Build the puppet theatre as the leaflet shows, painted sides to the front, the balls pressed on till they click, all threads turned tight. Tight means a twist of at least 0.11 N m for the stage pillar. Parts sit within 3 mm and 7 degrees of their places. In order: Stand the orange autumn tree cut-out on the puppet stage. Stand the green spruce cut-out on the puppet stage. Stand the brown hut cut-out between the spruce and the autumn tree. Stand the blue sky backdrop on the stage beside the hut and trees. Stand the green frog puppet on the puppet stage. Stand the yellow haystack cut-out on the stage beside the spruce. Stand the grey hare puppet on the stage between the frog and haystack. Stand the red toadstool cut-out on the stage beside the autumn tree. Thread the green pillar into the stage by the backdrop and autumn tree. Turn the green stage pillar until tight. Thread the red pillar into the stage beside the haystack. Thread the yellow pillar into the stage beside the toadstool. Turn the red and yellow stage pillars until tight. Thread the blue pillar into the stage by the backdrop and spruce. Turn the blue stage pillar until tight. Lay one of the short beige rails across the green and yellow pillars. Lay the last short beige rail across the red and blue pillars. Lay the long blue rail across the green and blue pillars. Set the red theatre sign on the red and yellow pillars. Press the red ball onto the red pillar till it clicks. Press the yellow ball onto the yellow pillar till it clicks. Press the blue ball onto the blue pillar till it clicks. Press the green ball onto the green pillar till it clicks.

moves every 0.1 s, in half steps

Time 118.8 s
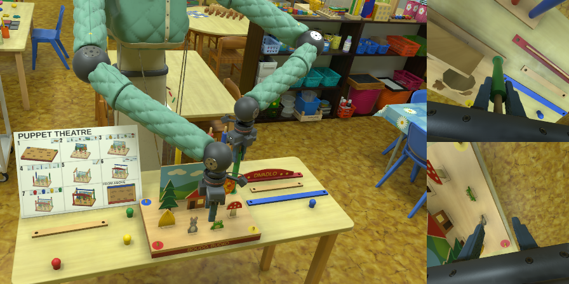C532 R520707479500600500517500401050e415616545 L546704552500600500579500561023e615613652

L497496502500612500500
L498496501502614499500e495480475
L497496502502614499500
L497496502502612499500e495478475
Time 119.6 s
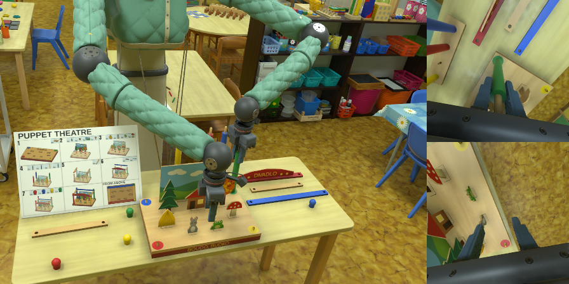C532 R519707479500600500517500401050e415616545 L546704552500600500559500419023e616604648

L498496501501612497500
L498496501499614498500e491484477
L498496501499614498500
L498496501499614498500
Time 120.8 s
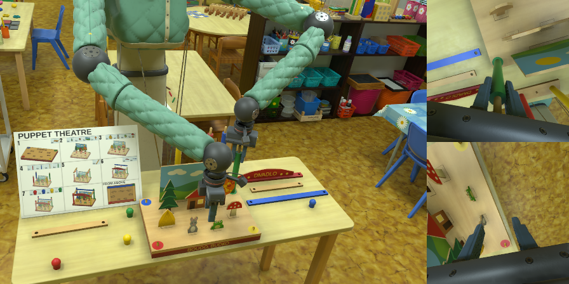C532 R519708479500600500517500401050e415616545 L546704552500600500404500530023e615591641

L498496504502548499500
hold
hold
hold
hold
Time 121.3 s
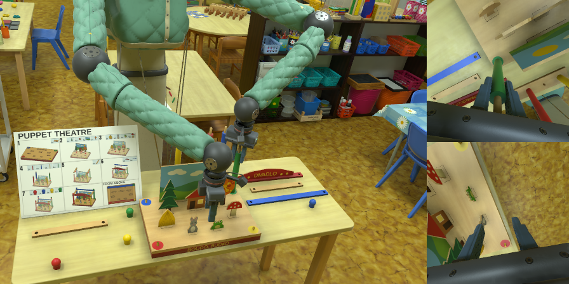C532 R520708479500600500517500401050e415616545 L546704552500600500408500539023e615590641

L499496503499504498521
hold
L499496503500502500500
hold
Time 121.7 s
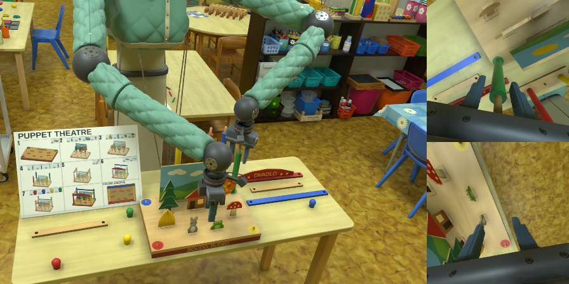C532 R519707479500600500517500401050e415616545 L546704552500600500409500541044e615590641

R498496504 L497494502
R497492518500496500500 L496478500e496492489
R496486537500492500500 L496458500
R496478565500484500500 L498430501
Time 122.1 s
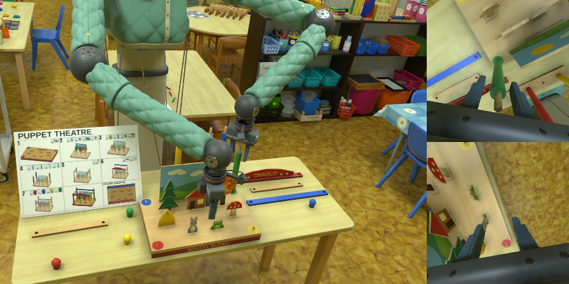C532 R520707483500600500519500402050e412616544 L546700552500600500409500541044e616588641

R496470585500478500500 L499410505
R496468601500474500500 L505414516500492500500
R498468608500474500500 L514432531500482500506e518470527
R499470609500474500500 L531464554500470500500
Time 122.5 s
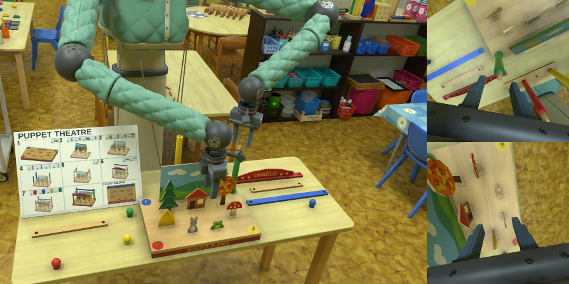C532 R519702499500600499533499406050e402615542 L547685554500600500407500537044e620580647

R498470608501474502500 L542490573500458500500
R498468605501474502500 L549516585500452500500
R498468608503472501500 L551530588500450500500
R497466610502472499500 L549540589502448499500
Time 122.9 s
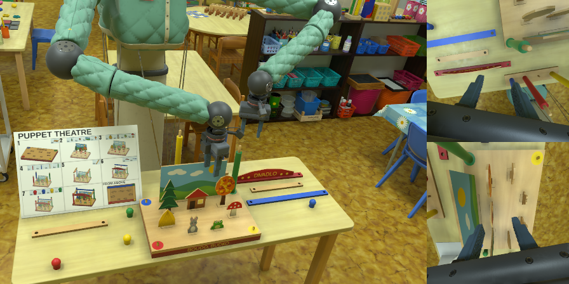C532 R520696521500600499550499414050e396613541 L556685568500600499400500508050e628581665

R496468609502474499500 L547544586502450499500e519518570
R495468607500474500500e507502505 L547548586500450500500e518520568
R497470606501472502500 L546548584500452500500e515520574
R496472609501472502500 L547550586500452500500e513522574
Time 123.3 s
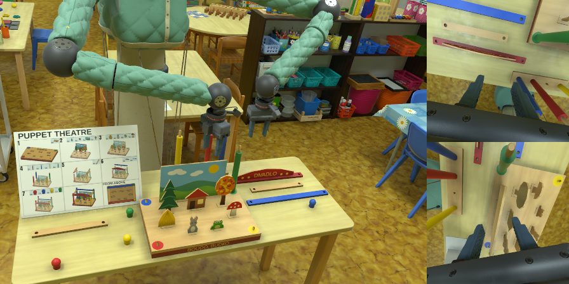C532 R520689545500600499568499426050e394612541 L568696588500600500405500469050e632584682

R499470609503472501500 L548546583500452500500e510516568
R498476608503474501500 L541538571500458500500
R497478610500474500500 L533534562500466500500
R496482609500474500500 L522522543500476500500
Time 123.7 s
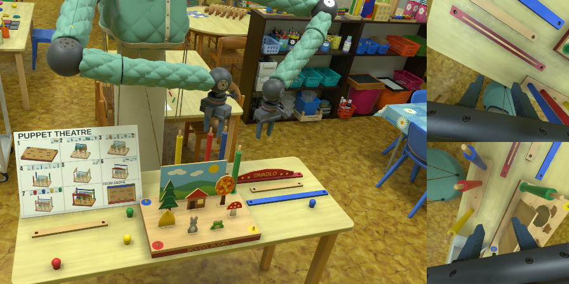C532 R520684568500600499581500441050e398611541 L578705603500600500419500442050e634586697

R496488604500474500500 L512514528500484500500
R495498595503476501500 L506506515
R496508576502480499500
R498520548500488500500 L498496501501500497500
